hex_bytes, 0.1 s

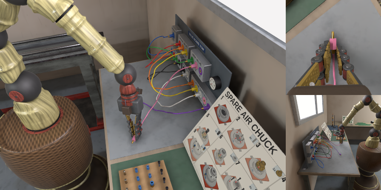R -96 716 560, 2 98 -22, -93 10 35, 12. Base. Camera 1506, -6 66 75, 100 9 0

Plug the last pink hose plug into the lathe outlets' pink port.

7E37C07598177F5797FFF800800800
